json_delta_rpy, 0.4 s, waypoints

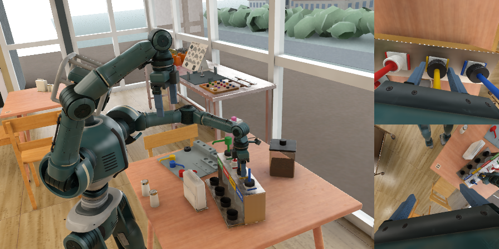R 406 -94 1466, 0 0 -100, 0 100 0, 110. L 570 314 1002, 0 0 -100, 39 -92 0, 54. Base. Camera 788 -996 1804, -31 87 -38, 95 30 -8

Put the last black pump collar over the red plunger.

{"right": {"position": {"x": 0.0, "y": -0.4, "z": -0.2}}, "left": {"position": {"x": -8.6, "y": 10.1, "z": 69.9}, "rotation": {"roll": 0.0, "pitch": -0.1, "yaw": 0.5}, "grip": 0.58}, "base": {"forward": -0.6, "left": 0.1, "turn_left": 0.0}}
